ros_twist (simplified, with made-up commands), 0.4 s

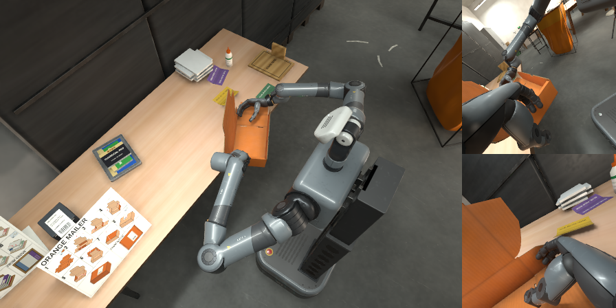R 563 -240 945, 4 93 -36, 99 -7 -9, 62, tips 17 7 124, 27 86 125, 6 86 125, -16 86 121. L 389 55 1007, -3 -1 -100, -4 100 0, 45, tips 17 -17 123, 26 -79 124, 6 -80 124, -15 -79 121. Base. Camera 11 598 2237, 32 -40 -86, -82 -57 -4

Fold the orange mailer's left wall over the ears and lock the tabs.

right_twist: {linear: {x: 0.000, y: 0.000, z: 0.000}, angular: {x: 0.00, y: 0.00, z: 0.00}}
right_gripper: {position: 0.062}
right_thumb: {thumb_x: 0.000, thumb_y: 0.000, thumb_z: 0.000}
right_index: {index_x: 0.000, index_y: 0.000, index_z: 0.000}
right_middle: {middle_x: 0.000, middle_y: 0.000, middle_z: 0.000}
right_ring: {ring_x: 0.000, ring_y: 0.003, ring_z: -0.001}
left_twist: {linear: {x: 0.052, y: -0.164, z: -0.015}, angular: {x: 0.08, y: -0.32, z: 0.60}}
left_gripper: {position: 0.047}
left_thumb: {thumb_x: 0.000, thumb_y: -0.005, thumb_z: -0.001}
left_index: {index_x: -0.001, index_y: 0.003, index_z: 0.001}
left_middle: {middle_x: 0.000, middle_y: 0.005, middle_z: -0.001}
left_ring: {ring_x: 0.000, ring_y: 0.000, ring_z: 0.000}
cmd_vel: {linear: {x: 0.000, y: 0.000}, angular: {z: 0.000}}
